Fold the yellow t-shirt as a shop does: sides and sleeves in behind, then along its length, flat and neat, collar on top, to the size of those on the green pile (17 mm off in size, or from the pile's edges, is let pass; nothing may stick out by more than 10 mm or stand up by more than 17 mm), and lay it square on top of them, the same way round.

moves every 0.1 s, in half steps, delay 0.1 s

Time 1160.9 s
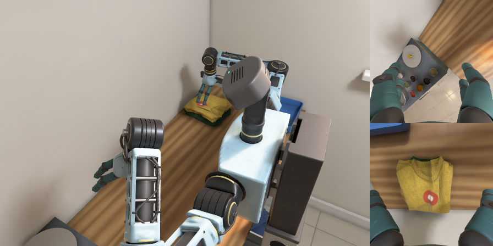C540 R524708558503600509444509418112t519405613i519593614m481593614r481406613e593662526 L454649366461591516592536517112t519566631i519434631m481434631r481567631e479649300

R513498496
hold
hold
hold
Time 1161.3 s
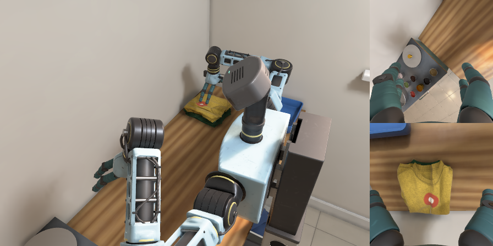C540 R526707557502600506444506417112t519405613i519593614m481593614r481406613e596661525 L454649366461591516592537517112t519566631i519434631m481434631r481567631e479649300

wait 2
R507498507498500502500
R513498519495500503500
R519498532495500503500
R525500541493500505500
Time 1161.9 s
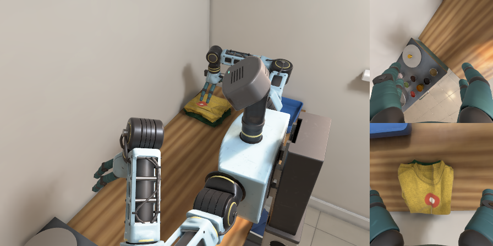C540 R528707559501600504444504417112t519405613i519593614m481593614r481406613e596660525 L454649366461591516592537517112t519566631i519434631m481434631r481567631e479649300

R526500545493498505500
R528498548493498505500
R525498541495500505500
R521498532495500503500
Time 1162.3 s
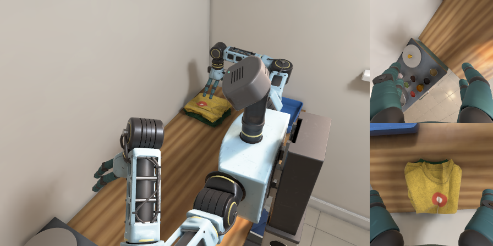C540 R532707567498600500445498417112t519405613i519593614m481593614r481406613e596660525 L454649366461591516592537517112t519566631i519434631m481434631r481567631e479649300

R513498519
R506498509500500502500
hold
hold
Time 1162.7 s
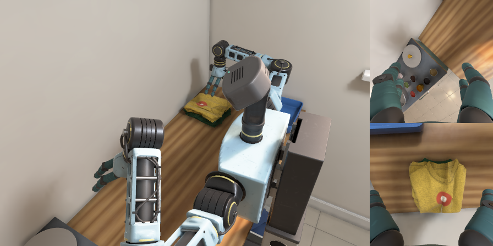C540 R534707570496600498445496417112t519405613i519593614m481593614r481406613e595661525 L454649366461591516592537517112t519566631i519434631m481434631r481567631e479649300

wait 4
R501498496
hold
hold
hold
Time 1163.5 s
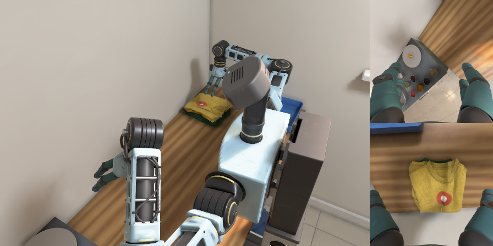C540 R534707570496600498445496417112t519405613i519593614m481593614r481406613e596661525 L454649366461591516592537517112t519566631i519434631m481434631r481567631e479649300

R497498506502500498500t500505503i500497502m500497502r500504503
R492498511505502497500t500505504i500492506m500492506r500508506
R489498516507502493500i500495504m500495504r500505504
R486498520509502494500t500507504i500494503m500494503r500511506
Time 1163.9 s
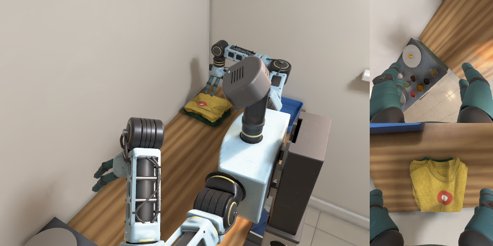C540 R533707572497600499444498417112t519410616i519589617m481589617r481411617e595661525 L454649366461591516592537517112t519566631i519434631m481434631r481567631e479649300

R484500523510502492500i500495503m500496503r500505503
R483502525512502492500t500512507i500490506m500490506r500510506
R483502527512502490500t500504503m500492505
R482502529514502490500t500512506i500480509m500480509r500520509
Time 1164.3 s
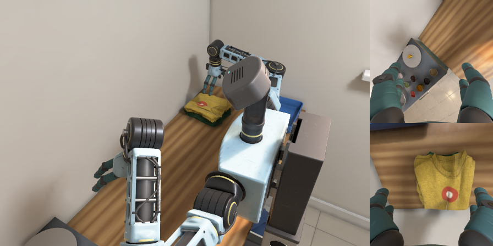C540 R530707576502600505443505418112t519419622i519581622m481582622r481419622e590665528 L454649366461591516592537517112t519566631i519434631m481434631r481567631e479649300

R481504529514502490500t500506504i500493504m500494503r500506504
R480506531516502491500t500511507i500491506m500490506r500509506
R480506531516502491500t500504502i500495503m500494503r500505503
R480506531516502491500t500515505i500477507m500476507r500523507
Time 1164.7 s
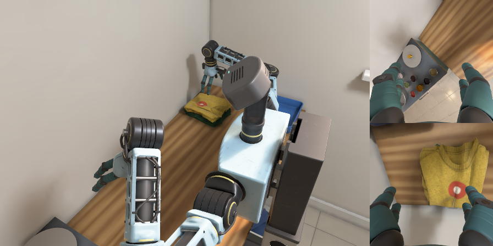C540 R527708582508599513443515419112t519429628i519570628m481570628r481430629e583668530 L454649366461591516592537517112t519566631i519434631m481434631r481567631e479649300

R481508529514502488500t500504503i500497502m500498502r500504502
R481510529514502490500t500509502i500494500m500494500r500506500
R482512529514504490500t500506500i500500498m500500498r500500498
R483516527512504492500t500510500i500492499m500492499r500507499
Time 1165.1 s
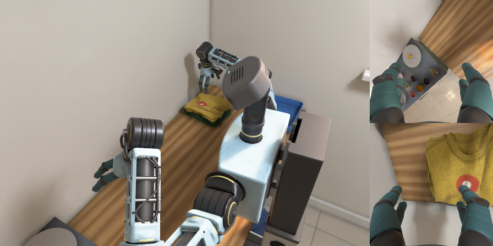C540 R523710587514597520443525422106t519438632i519560632m481560632r481440632e576671531 L454649366461591516592537517112t519566631i519434631m481434631r481567631e479649300

R485518528512502492500t500507501i500489502m500489502r500512502
R485522526512502492500t500519502i500469501m500469501r500531501
R486524524512502492500t500505501i500493501m500492501r500507501
R486524522509502494500t500517499i500476498m500476498r500524498e471502501
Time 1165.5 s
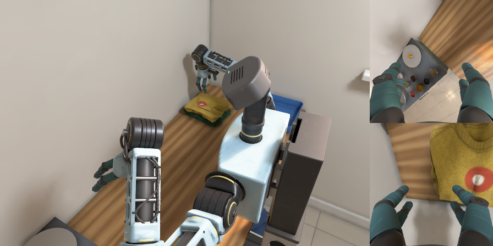C540 R521714592520595526443532424073t519453633i519542633m481542633r481458633e570674532 L454649366461591516592537517112t519566631i519434631m481434631r481567631e479649300

R488522520509502494500t500492498i500514498m500514498r500486498e471504501
R491522517509502494500
R491520515
R494518513507502495500
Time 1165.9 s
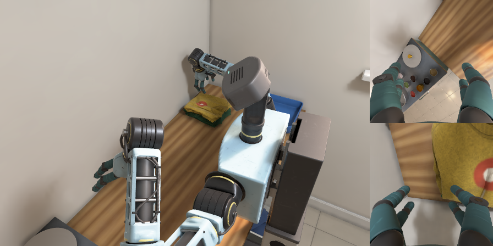C540 R518718596524592530444538427082t519450631i519548632m481547632r481453632e565675532 L454649366461591516592537517112t519566631i519434631m481434631r481567631e479649300

R497512508
hold
hold
hold
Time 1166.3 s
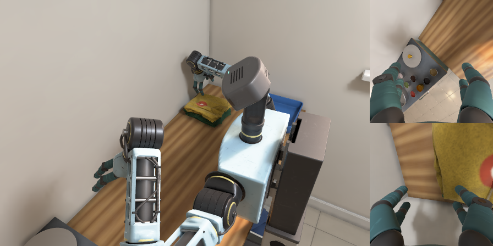C540 R518720598526591532444541428089t519447631i519553631m481553631r481447631e562676531 L454649366461591516592537517112t519566631i519434631m481434631r481567631e479649300

hold
R500500498
R501502496
R501504494
R503504494
R503504494500498502500
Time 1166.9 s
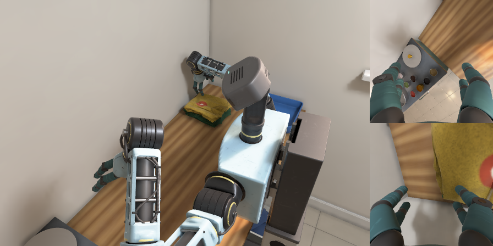C540 R518720597526591532444541428089t519447631i519553631m481553631r481447631e563676531 L454649366461591516592537517112t519566631i519434631m481434631r481567631e479649300

R503504494
R503504496
R503506496
R503506496
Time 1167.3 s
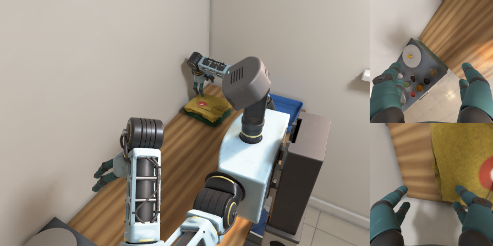C540 R518721597525591532444541428089t519447631i519553631m481553631r481447631e564676531 L454649366461591516592537517112t519566631i519434631m481434631r481567631e479649300

R501506496
R500506498
R502506500
R502508500
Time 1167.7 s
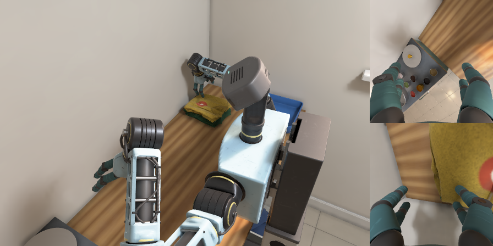C540 R518723597525591532444540428089t519447631i519553631m481553631r481447631e564677531 L454649366461591516592537517112t519566631i519434631m481434631r481567631e479649300

R502508502
R502506502
R504504503
R504502503
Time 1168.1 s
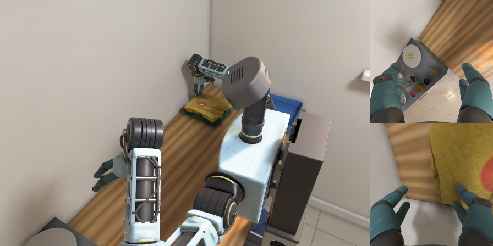C540 R518724597525591532444540428089t519447631i519553631m481553631r481447631e564677531 L454649366461591516592537517112t519566631i519434631m481434631r481567631e479649300

R503502505
R503500505
R503500505
R505500505
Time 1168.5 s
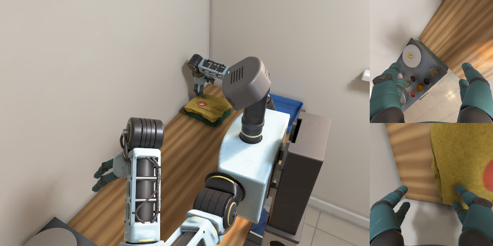C540 R518725598525591532444540428090t519447631i519553631m481553631r481447631e563677531 L454649366461591516592537517112t519566631i519434631m481434631r481567631e479649300

R505500505
R505500505
R503500507
R503498507
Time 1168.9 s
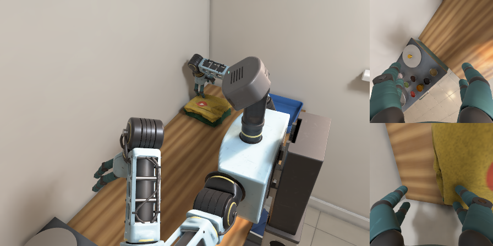C540 R519725599525592532444540428090t519447631i519553631m481553631r481447631e563677531 L454649366461591516592537517112t519566631i519434631m481434631r481567631e479649300

R503498505
hold
hold
hold
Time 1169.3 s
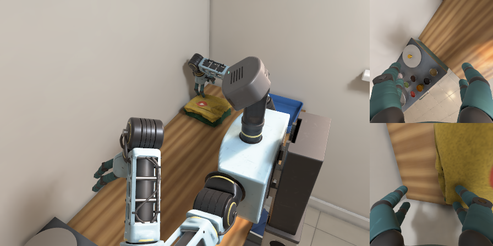C540 R519725600525591532444540428090t519447631i519553631m481553631r481447631e562677531 L454649366461591516592537517112t519566631i519434631m481434631r481567631e479649300

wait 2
R502500498
R502502498
R502502500
R502504500
R502504500
hold
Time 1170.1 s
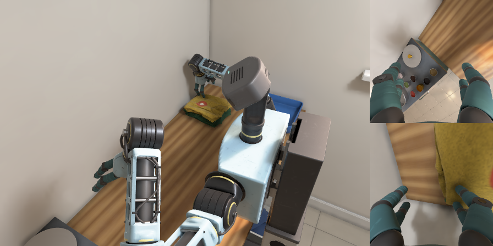C540 R519726601525591532444540428090t519447631i519553631m481553631r481447631e562677531 L454649366461591516592537517112t519566631i519434631m481434631r481567631e479649300

R504502501
hold
R504500503
R503500505
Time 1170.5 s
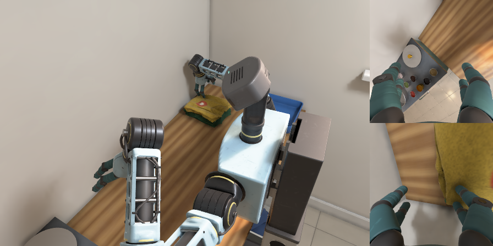C540 R520726601525592532444540428090t519447631i519553631m481553631r481447631e562677531 L454649366461591516592537517112t519566631i519434631m481434631r481567631e479649300

R503500505
R503500505
R503500505
R503500505i500499500
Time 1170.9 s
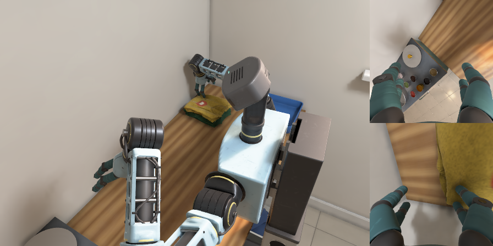C540 R520727602525592532444540428090t519447631i519554631m481553631r481447631e562677531 L454649366461591516592537517112t519566631i519434631m481434631r481567631e479649300

R503500505i500499499
R503500505
R503498505
Ri500499500
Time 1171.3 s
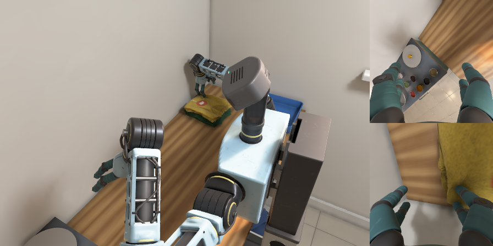C540 R520727603525592532444540428090t519447631i519553631m481553631r481447631e561678531 L454649366461591516592537517112t519566631i519434631m481434631r481567631e479649300

hold
hold
hold
Ri500499501
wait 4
R502494498
R502488498
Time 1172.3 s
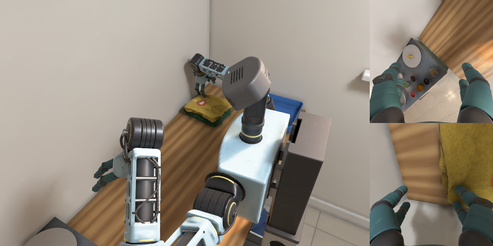C540 R520727603525592532444540428090t519447631i519553631m481553631r481447631e561677531 L454649366461591516592537517112t519566631i519434631m481434631r481567631e479649300

R502484498502502500500
R502482498i500499501
R500482498i500499500
R500480498i500501500
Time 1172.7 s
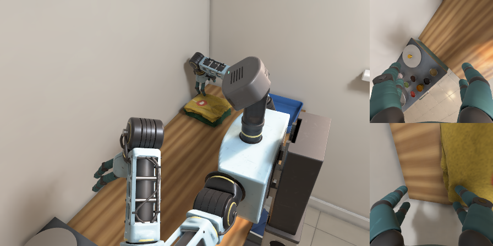C540 R521724603525591532443541428089t519447631i519553631m481553631r481447631e561677531 L454649366461591516592537517112t519566631i519434631m481434631r481567631e479649300

R501482496i500501500
R501482496
R503482494500498498500
R501484492
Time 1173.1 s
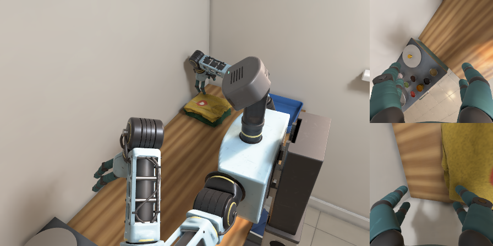C540 R520721603525591532443541428090t519447631i519553631m481553631r481447631e561676531 L454649366461591516592537517112t519566631i519434631m481434631r481567631e479649300

R501484486502496498500
R500484478502494498500
R500484465502492498500
R500484453502492498500
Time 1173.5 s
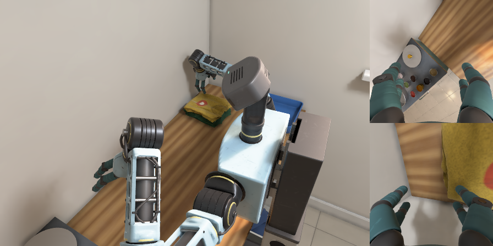C540 R520719601525591534446542427090t519447631i519554631m481553631r481447631e563675531 L454649366461591516592536517112t519566631i519434631m481434631r481567631e479649300

R500484443500492500500
R499486437500492500500
R498488433500492500500
R499492429500492498500
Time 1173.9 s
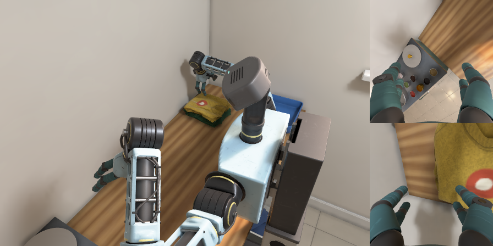C540 R520716591524590537450543425090t519447631i519554631m481553631r481447631e571674531 L454649366461591516592536517112t519566631i519434631m481434631r481567631e479649300

R501494429500492498500
R503498429500490498500
R503500427500490498500
R504502423500490498500
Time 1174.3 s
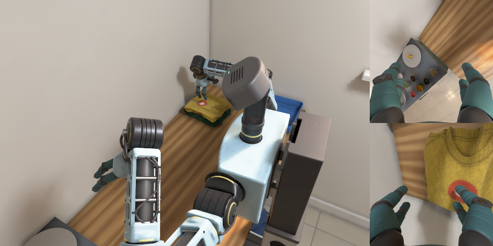C540 R520716580522589539454545423090t519447631i519554631m481553631r481447631e578673531 L454649366461591516592536517112t519566631i519434631m481434631r481567631e479649300

R504504420500492500500
R507506416500492500500
R507506418500492500500
R506508420500492498500
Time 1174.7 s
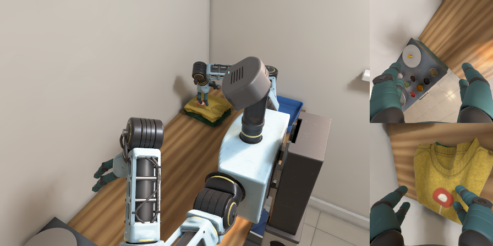C540 R520716566521589541459546421090t519447631i519554631m481553631r481447631e583670530 L454649366461591516592536517112t519566631i519434631m481434631r481567631e479649300

R505508428500490498500
R506508436500490498500
R505510450500492498500
R505512460500494500500
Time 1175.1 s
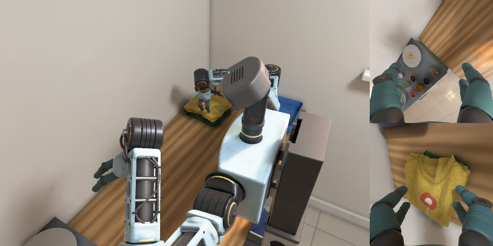C540 R521718555519588543464547420090t519447631i519554631m481553631r481447631e587668529 L454649366461591516592536517112t519566631i519434631m481434631r481567631e479649300

R504514468500496500500
R503518474500496500500
R502520478
R501524482498496500500
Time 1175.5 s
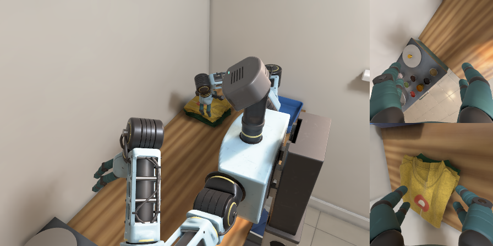C540 R521720549518588544466548419090t519447631i519554631m481553631r481447631e588668528 L454649366461591516592537517112t519566631i519434631m481434631r481567631e479649300

R503524486
R502522490500496500500
R503520492
R503520496
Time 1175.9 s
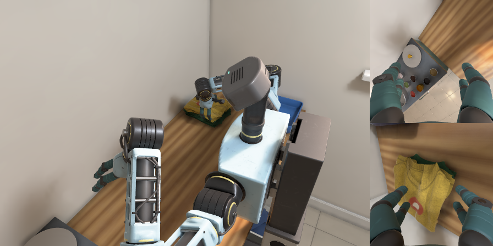C540 R521724547517588544468548418090t519447631i519554631m481553631r481447631e588668528 L454649366461591516592536517112t519566631i519434631m481434631r481567631e479649300

R502518498
R502518498
R502516498
R504516501
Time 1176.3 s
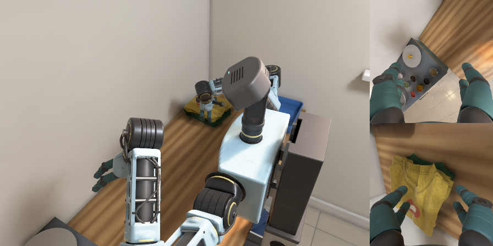C540 R522728547517588545468548418090t519447631i519554631m481553631r481447631e588669528 L454649366461591516592536517112t519566631i519434631m481434631r481567631e479649300

R504516503
R504514503
hold
hold
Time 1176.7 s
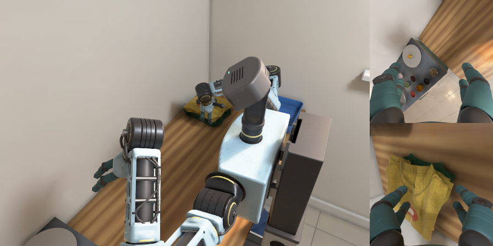C540 R522731548517588545468548418090t519447631i519554631m481553631r481447631e588669528 L454649366461591516592537517112t519566631i519434631m481434631r481567631e479649300

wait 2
R504500501
R504500503498500502500
R505500505
R505500505
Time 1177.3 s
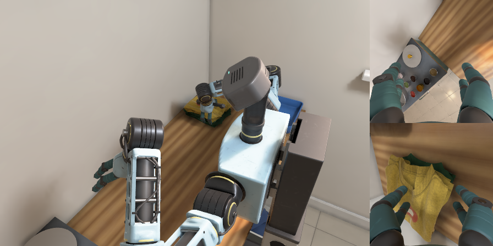C540 R522731548517588544468548418090t519447631i519554631m481553631r481447631e588669528 L454649366461591516592537517112t519566631i519434631m481434631r481567631e479649300

R505500505
R505500505
R505498505
R505498505
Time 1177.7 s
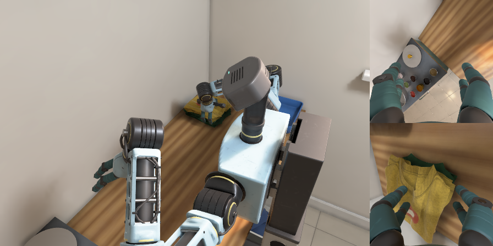C540 R523731549517588544468547418090t519447631i519554631m481553631r481447631e589668528 L454649366461591516592537517112t519566631i519434631m481434631r481567631e479649300

R505496505
R505494505
R505492505
R506492503
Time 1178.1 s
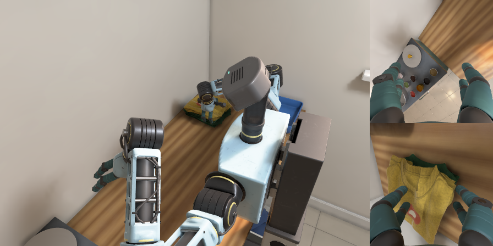C540 R523731550517588544468547418090t519447631i519554631m481553631r481447631e589668528 L454649366461591516592537517112t519566631i519434631m481434631r481567631e479649300

R506492503
R505492505
R505492505
R505494505
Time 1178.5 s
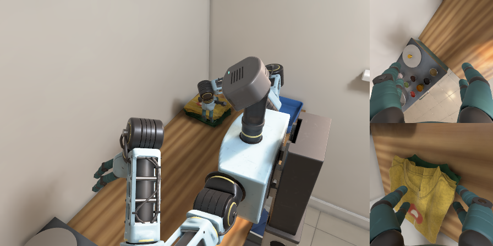C540 R524730551517588544468547418090t519447631i519554631m481553631r481447631e590667528 L454649366461591516592537517112t519566631i519434631m481434631r481567631e479649300

R505494505
R505494505
R507496507
R507496507
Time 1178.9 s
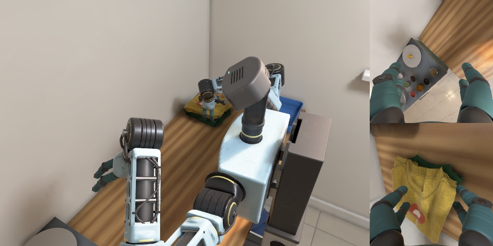C540 R525729552517588544468547418090t519447631i519554631m481553631r481447631e591666527 L454649366461591516592537517112t519566631i519434631m481434631r481567631e479649300

R507498505
R505498505
R505498505
R507498507
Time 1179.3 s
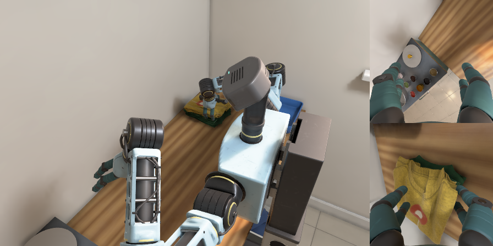C540 R526728553517588544468547418090t519447631i519554631m481553631r481447631e592665527 L454649366461591516592537517112t519566631i519434631m481434631r481567631e479649300

R507498507
R507498505
R505498505
R505498505
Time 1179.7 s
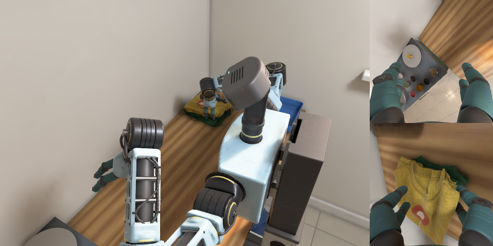C540 R526728554517588544468547418090t519447631i519554631m481553631r481447631e592665527 L454649366461591516592537517112t519566631i519434631m481434631r481567631e479649300

R505500505
R505500505
R505500505
R505498505
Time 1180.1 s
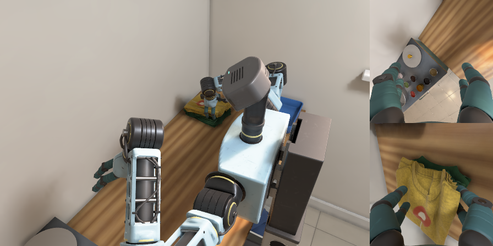C540 R527728555517588544468547418090t519447631i519554631m481553631r481447631e593664526 L454649366461591516592537517112t519566631i519434631m481434631r481567631e479649300

R505498505
R505498505
hold
hold
